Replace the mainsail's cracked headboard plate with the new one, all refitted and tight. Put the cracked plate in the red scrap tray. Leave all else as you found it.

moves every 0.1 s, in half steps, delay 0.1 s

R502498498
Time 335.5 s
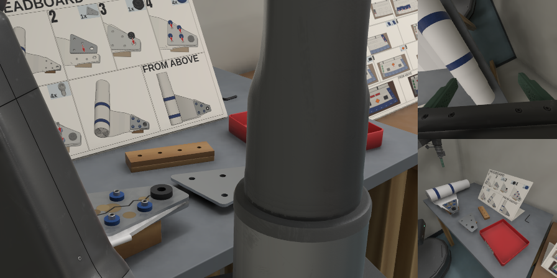C524 R368568426500600500406500467110e444526376

B501498500
B504492502
B508483504
R506498503 B513474506
B517467507
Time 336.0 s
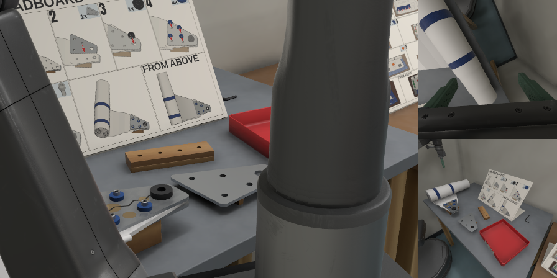C524 R371568429500600500406500466110e446526379

B520460508
B522454510
B525449511
B528445512
B530441513
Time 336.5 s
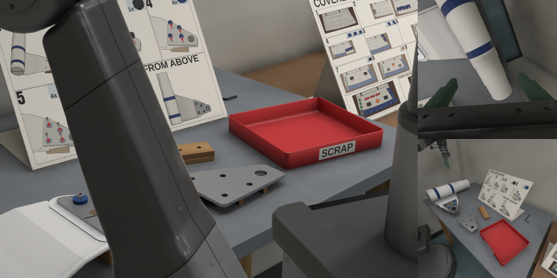C524 R387568444500600500407500463110e463526395

B531439514
B531438514
B531439513
B530440513
B529442513
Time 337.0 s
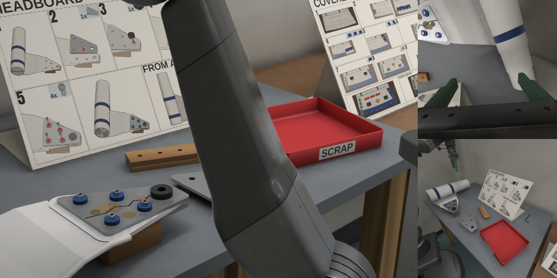C524 R407568465500600500409500458110e485526420

B527446512
B524451510
B521457509
B519463508
B515470507
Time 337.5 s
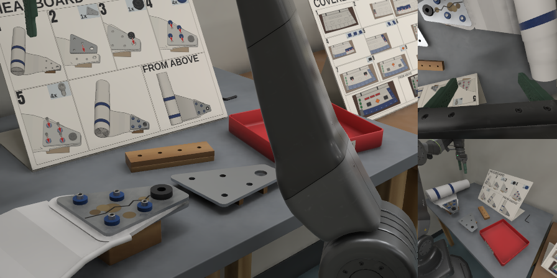C524 R423568484500600500411500455110e504526443

B511478505
B507486503
hold
hold
hold
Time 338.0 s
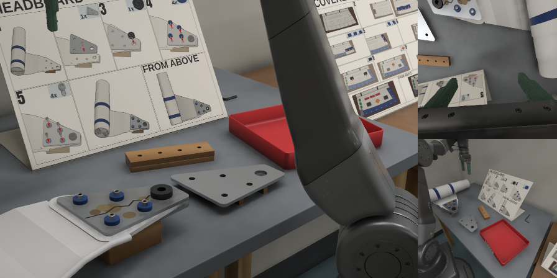C524 R428568490500600500411500453110e510526452

hold
hold
R512508490500520500460
R522518475500542500460
R532526460500562502460
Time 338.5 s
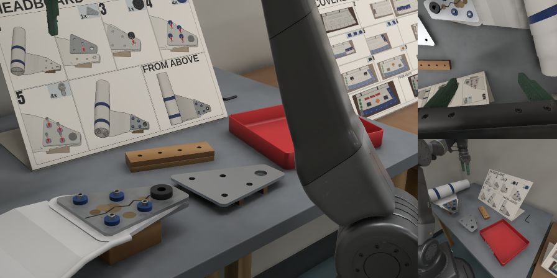C524 R429570488501600500407500463110e511526451

R539536451500580502500
R546542446500590500460
R547542442500594500460
R547544442500598500460
R547544442500598500500
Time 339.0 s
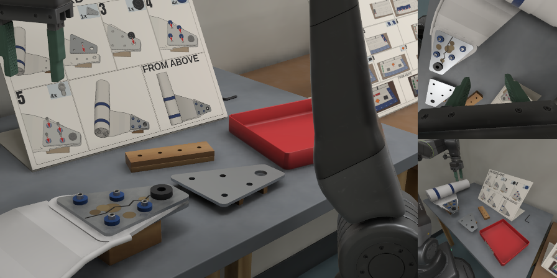C524 R439580474500600500408500540051e526520445

R547546442500598500500
R546550444500596502500
R539560453498582502500
R531566464498564500500
R517558480500536500500
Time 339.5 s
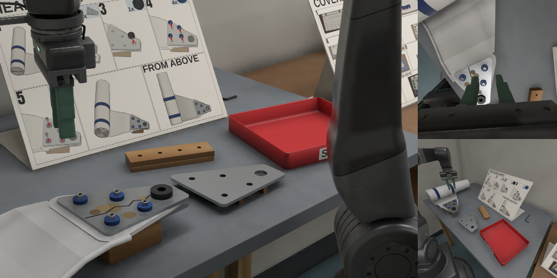C524 R451595460500600500468500595030e539517440

R507542495500512500500
R502522500
hold
hold
hold
hold
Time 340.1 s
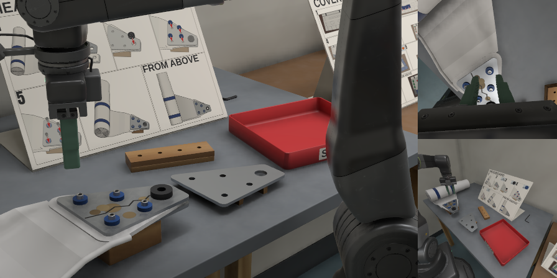C524 R452603458500600500478500598030e539517440

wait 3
R509518507500502500488
R514540512500504500500
R511552510
R505554505
R502546502
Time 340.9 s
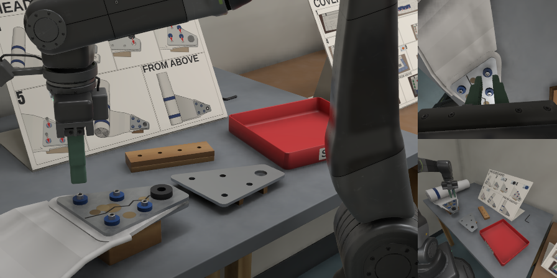C524 R454612460500600500480500598018e538517440

R502534500
R502516500
R502504500
hold
hold
R502498500500500500482
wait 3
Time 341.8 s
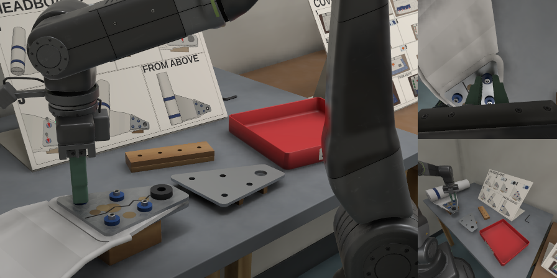C524 R454618460500600500480500598018e534518440

hold
hold
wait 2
R502500500500474500500
R502500500500426500500
R502500500500392500500
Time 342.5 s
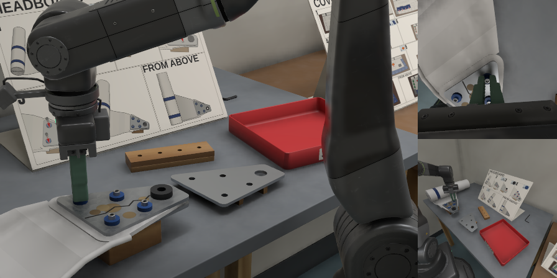C524 R454618460500600500473500596008e534518440

R502500500500382500500
R502500500500382500500
R502500500500382500500
R502500500500382500500
R502500500500382500500
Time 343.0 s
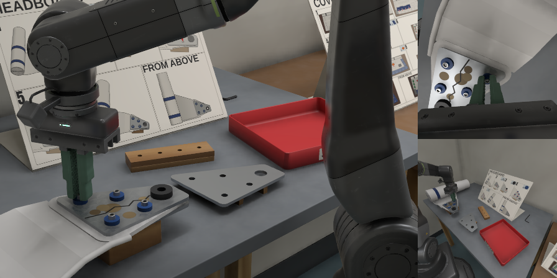C524 R454618460500600500403500523008e534518440

R502500500500380500500
R502500500500380500500
R502500500500382500500
R502500500500382500500
R504500501500382500500
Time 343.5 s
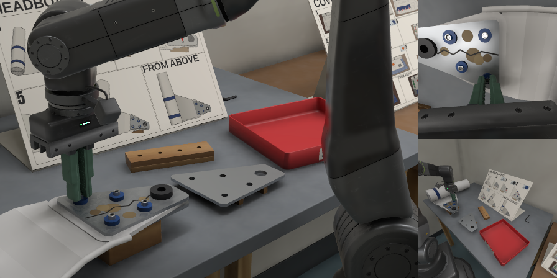C524 R454618460499600500437500423008e535518440

R504500501502382500500
R504500501502380500500
R504500501502380500500
R504500503500382498500
R504500503500382498500
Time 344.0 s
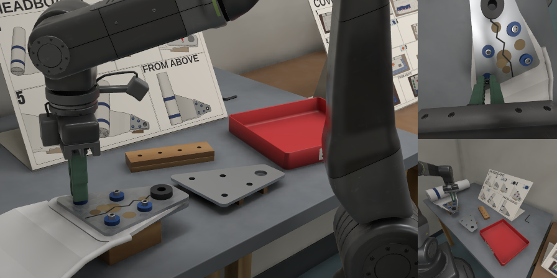C524 R454618460499600500542500409008e535517440

R504500503502382500500
R502500502502382500500
R502500502502380500500
R502500502500380500500
R502500502500382500500
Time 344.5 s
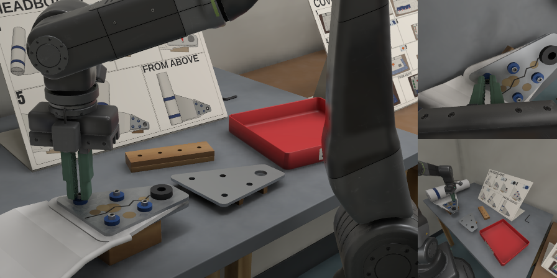C524 R454618460500600500600500498008e534518440

R502500502500382500500
R502500502502382500500
R502500502500382502500
R502500502500408502500
R502500502500454500500
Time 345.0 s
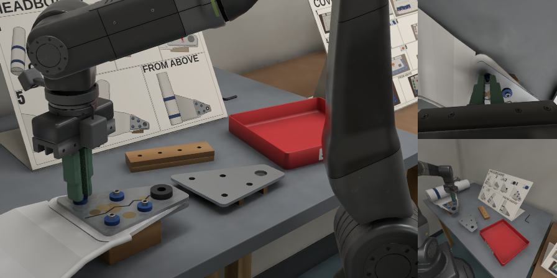C524 R454618460500600500546500589008e534518441

hold
hold
R502500502500500500510
hold
hold
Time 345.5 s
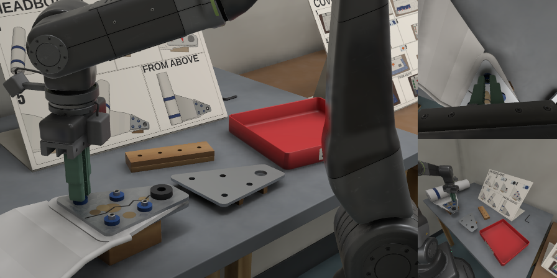C524 R454618460500600499527501596008e534518441

hold
R502498500502510500500
R502498500500550500500
R502498500500594500500
R500500500500614500500
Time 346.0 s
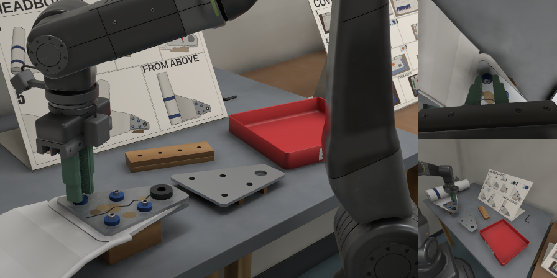C524 R454618460500600500551500586018e534518441

R500500500500618500500
R502500500500620500500
R502498500500620500500
R502498500500618500500
R502500500500618500500
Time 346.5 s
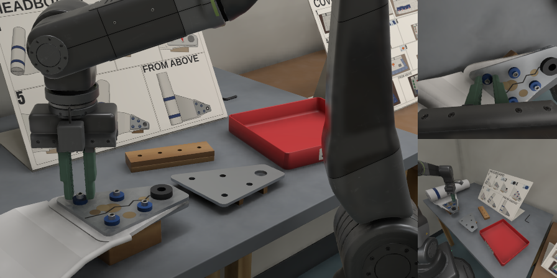C524 R454618460500600500600500492018e534518441

R502500500500618500500
R502498500500618500500
R502498500500620500500
R502500500500620500500
R502500500500618500500
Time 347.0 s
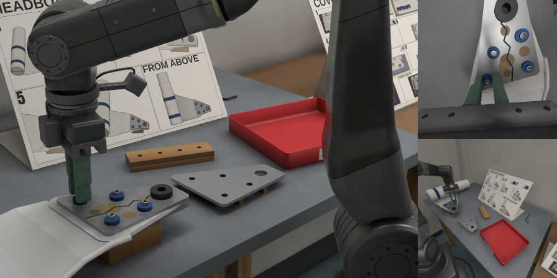C524 R454618460500600500537500407018e535518440

R500500502500618500500
R500498502500618500500
R502498500500618500500
R502500500500620502500
R502500500500620502500
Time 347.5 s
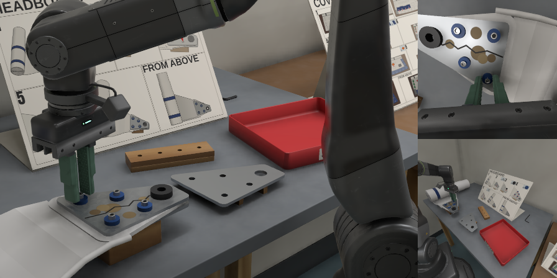C524 R454618460500600500433500426018e534518440

R502498500498618500500
R502498500498618500500
R502500500500618500500
R502500500500618500500
R502500500500620500500
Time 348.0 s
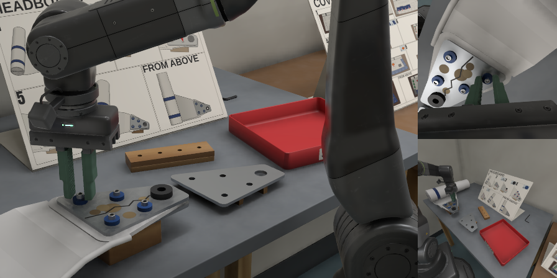C524 R454618460500600500404500527018e534518440

R502500500500620500500
R502498500500618500500
R502498500500610500500
R502498500500570500500
hold
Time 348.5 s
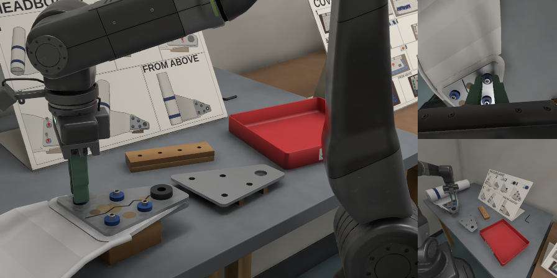C524 R454618460500600500476500597018e534518441

hold
hold
R502500502500500502482
hold
R502500500500500500500
hold
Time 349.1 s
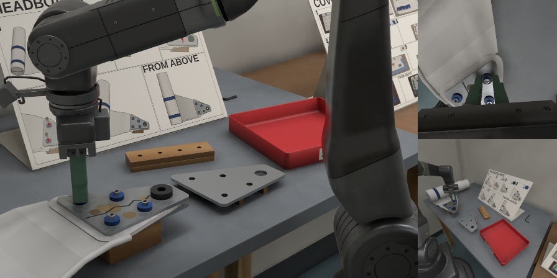C524 R454618460500600500480500598012e535518441

hold
hold
R500498502500474500500
R500498502500426500500
R500498500500392500500
